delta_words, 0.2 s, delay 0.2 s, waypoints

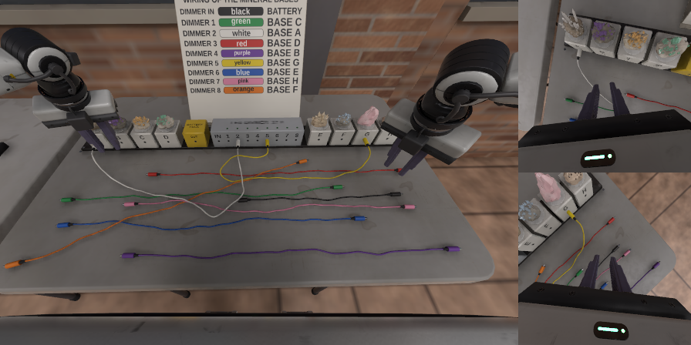R 332 375 307, 25 95 20, 64 -1 -77, 26. L -411 392 393, -22 96 18, 90 13 41, 26. Base. Head 0 53. Camera 511, 0 80 61, 100 0 0

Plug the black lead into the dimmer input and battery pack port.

R right 4 down 6 cw 8 tipright 1 L right 100 near 20 tipaway 1 ccw 14 tipright 2 B500500500 E501500
